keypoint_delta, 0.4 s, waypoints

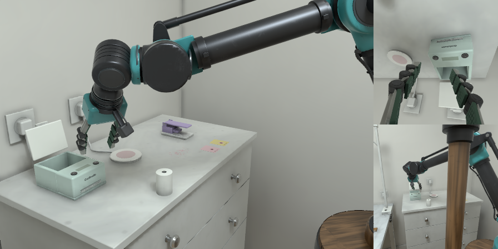R -215 307 769, -30 82 48, -84 1 -54, 60. Camera 439, 0 32 95, 100 -1 0

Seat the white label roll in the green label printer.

R595536439569492496545491564
